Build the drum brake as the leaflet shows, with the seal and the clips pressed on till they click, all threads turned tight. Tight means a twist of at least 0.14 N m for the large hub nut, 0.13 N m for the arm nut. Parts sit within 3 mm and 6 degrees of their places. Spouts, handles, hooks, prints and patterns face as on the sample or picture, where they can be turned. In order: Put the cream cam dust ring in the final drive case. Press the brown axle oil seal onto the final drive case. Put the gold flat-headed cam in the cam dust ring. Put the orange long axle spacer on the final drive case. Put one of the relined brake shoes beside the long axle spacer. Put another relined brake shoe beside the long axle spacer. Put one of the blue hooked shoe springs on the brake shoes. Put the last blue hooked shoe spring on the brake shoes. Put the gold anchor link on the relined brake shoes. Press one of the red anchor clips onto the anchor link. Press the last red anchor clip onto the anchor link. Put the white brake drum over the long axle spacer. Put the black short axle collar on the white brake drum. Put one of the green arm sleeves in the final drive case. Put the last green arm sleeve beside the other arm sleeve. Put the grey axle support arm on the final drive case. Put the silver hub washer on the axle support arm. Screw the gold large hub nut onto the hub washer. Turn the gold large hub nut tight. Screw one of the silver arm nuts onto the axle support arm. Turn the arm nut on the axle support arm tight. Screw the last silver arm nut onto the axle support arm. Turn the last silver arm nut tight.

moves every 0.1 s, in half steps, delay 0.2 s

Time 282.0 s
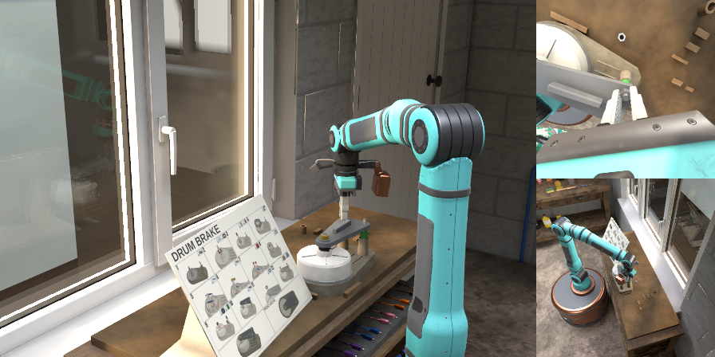C518 R558677705501600499494501600016

hold
R500498498500508500500
R500498498500516500500
R500498498500522500500
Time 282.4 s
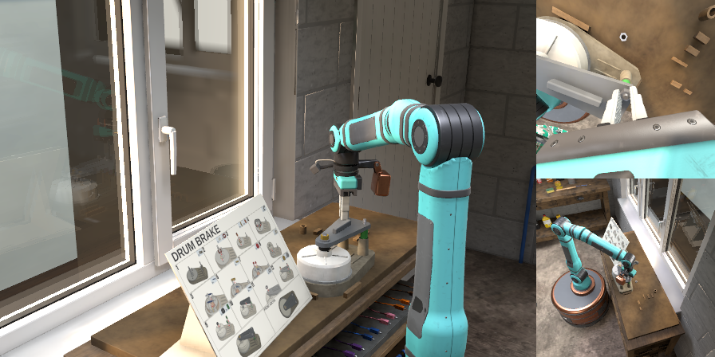C518 R558677705501600499493501600016

R500498498500498500500
hold
hold
hold
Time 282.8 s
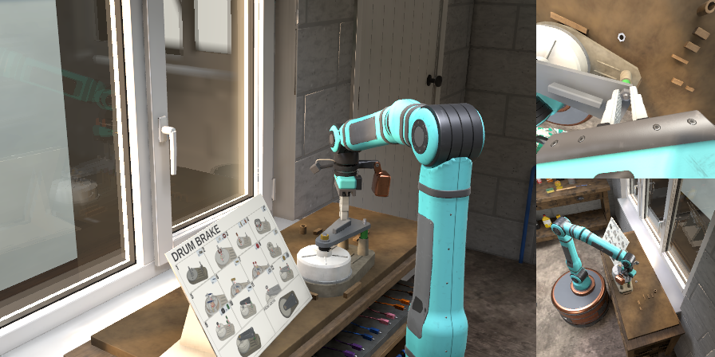C518 R558677705501600499495501600016

hold
R500498498500508500500
R500498498500516500500
R500498498500522500500
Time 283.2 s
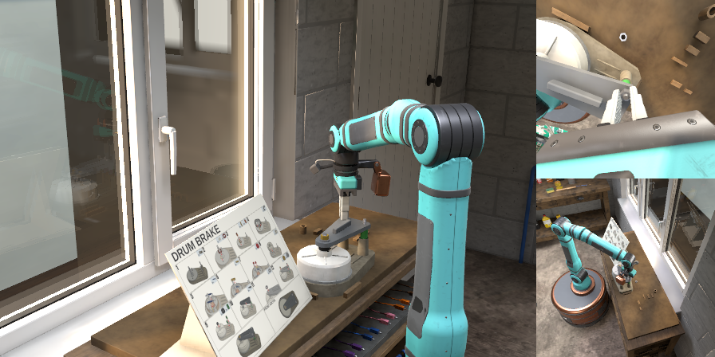C518 R558677705501600499494501600016

R500498498500498500500
hold
hold
hold
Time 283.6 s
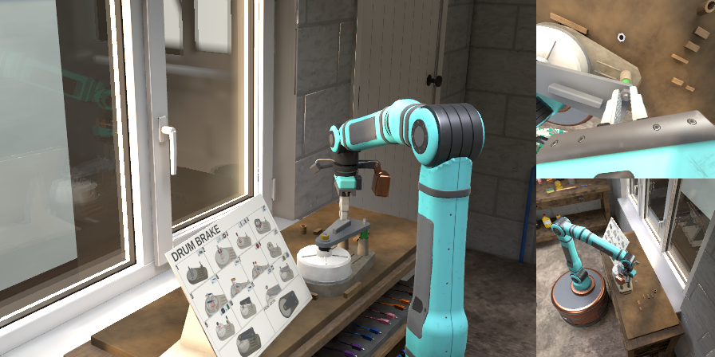C518 R558677705501600499495501600016

hold
R500498498500508500500
R500498498500516500500
R500498498500522500500
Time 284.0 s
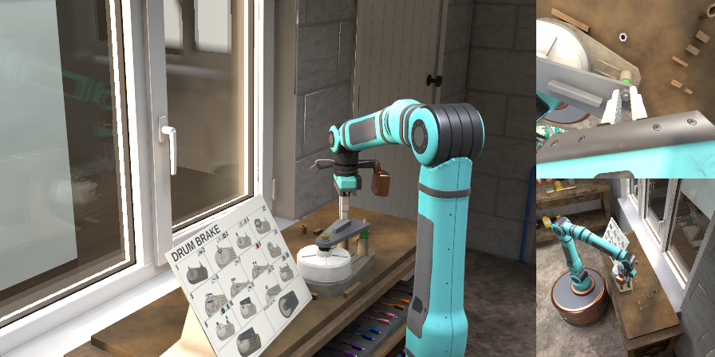C518 R558677705501600499494501600016

R500498498500498500500
hold
hold
hold
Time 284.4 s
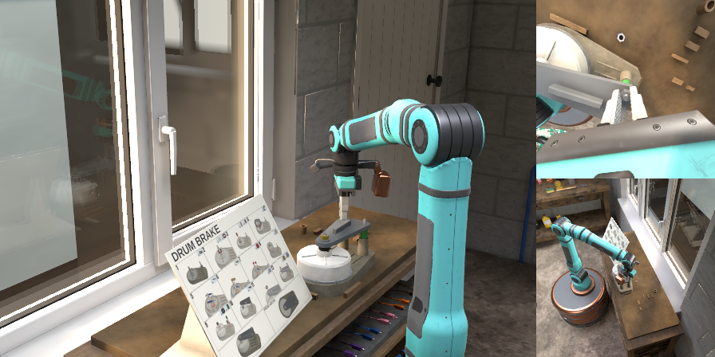C518 R558677705501600499497501600017

hold
R500498498500508500500
R500498498500516500500
R500498498500522500500
R500498498500498500500
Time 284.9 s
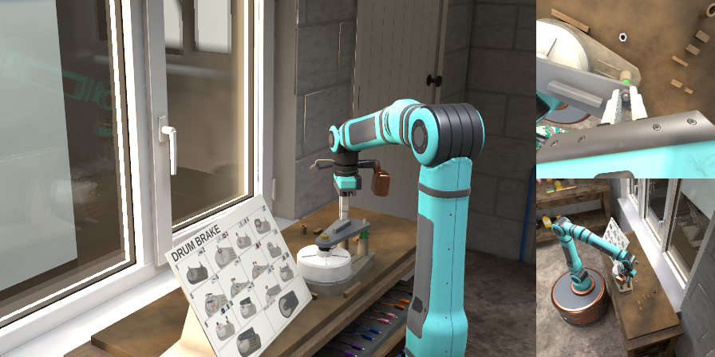C518 R558677705501600499495501600016

hold
hold
hold
hold
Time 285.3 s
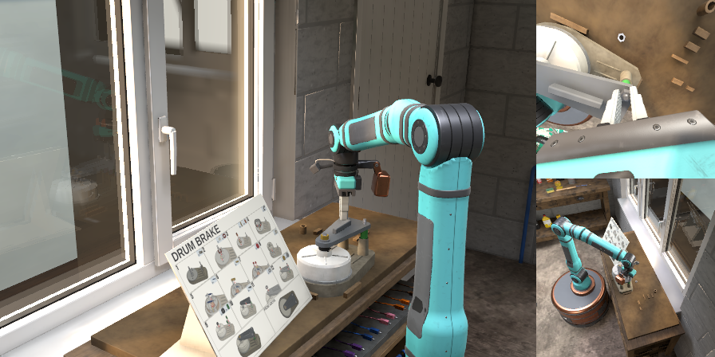C518 R558677705501600499496501600016

R500498498500508500500
R500498498500516500500
R500498498500522500500
R500498498500498500500
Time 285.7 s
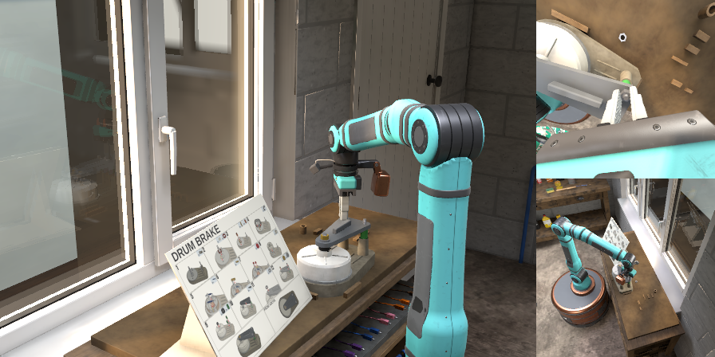C518 R558677705501600499496501600016

hold
hold
hold
hold
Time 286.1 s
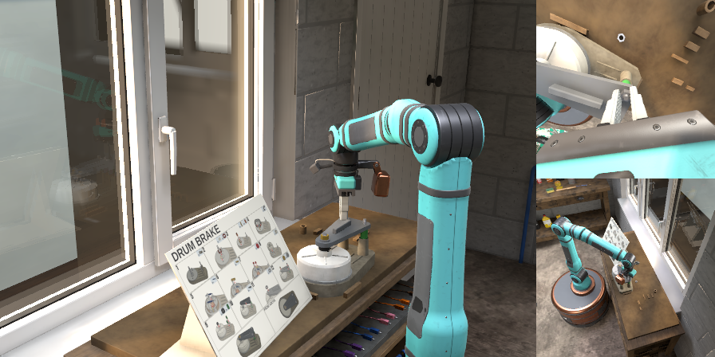C518 R558677705501600499497501600016

R500498498500508500500
R500498498500516500500
R500498498500522500500
R500498498500498500500
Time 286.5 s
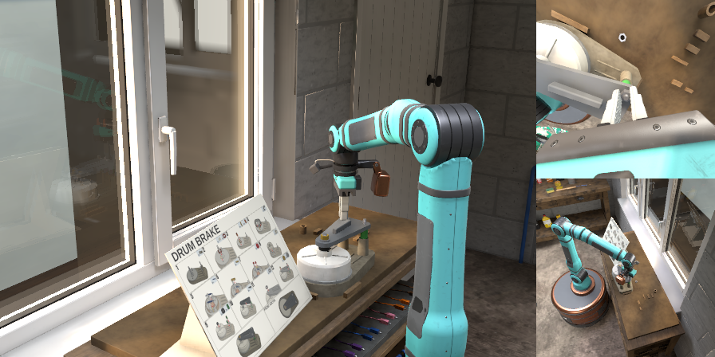C518 R558677705501600499497501600016

hold
hold
hold
hold
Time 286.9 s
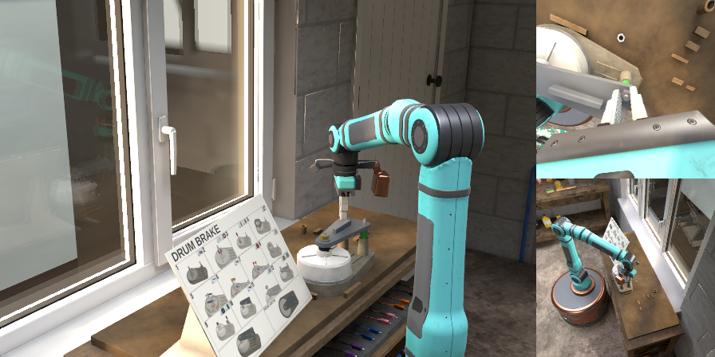C518 R558677705501600499498501600016

R500498498500500500510
R500498498500500500509
hold
hold
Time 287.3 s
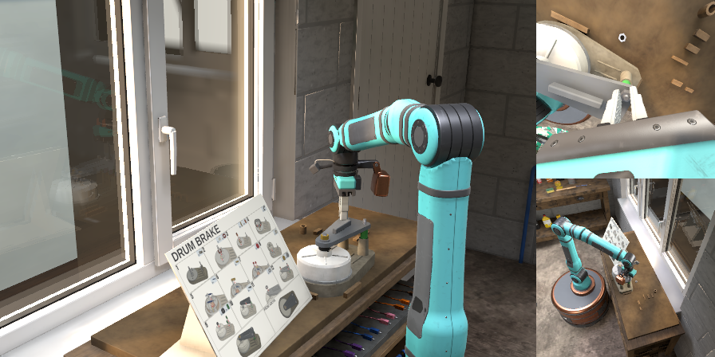C518 R558677705501600499496501600025

R500494496
R500478498500498500500
R498464498500492500500
R492458500500474502500
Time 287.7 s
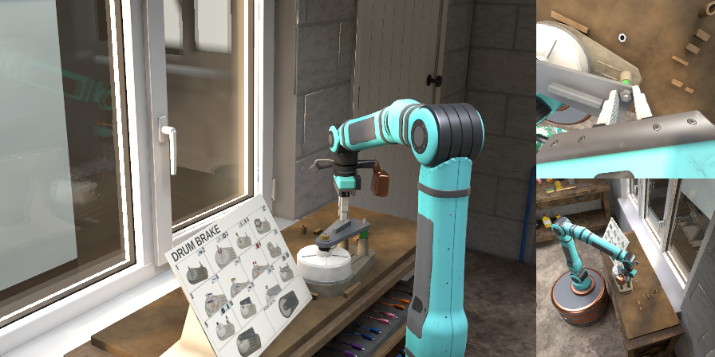C518 R558675705501600499496501600025

R484464499500450504504
R476478500499430508500
R472488500497416508500
R469494500496410507500
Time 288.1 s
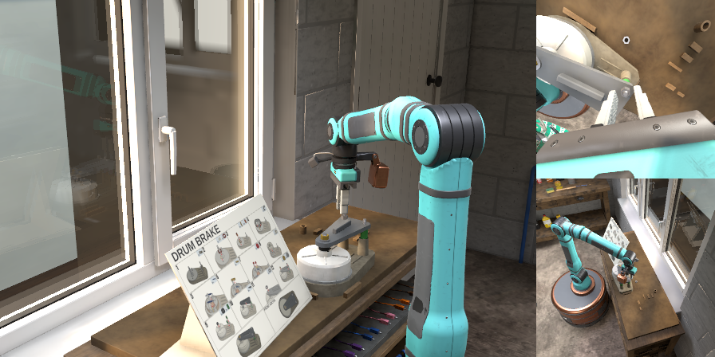C518 R555671706499600498470501595029

R468496498497408507500
R469498499496406507500
R470500498494406508500
R470508499493406507500
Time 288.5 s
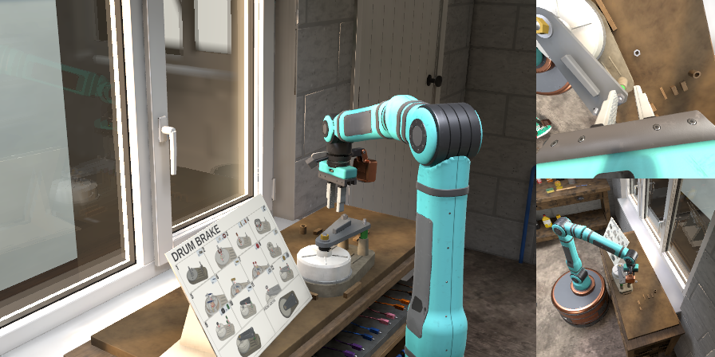C518 R551670706497600495432501573029

R470516498492406506500
R471524499493406504500
R472532497493406503500
R472548498492406500500
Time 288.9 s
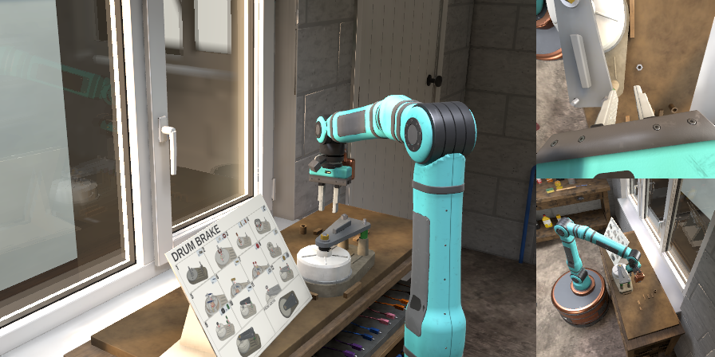C518 R545673706498599489403501523029

R474564500492408501500
R474574501492408500500
R474578499492408499500
R475580500492406498500
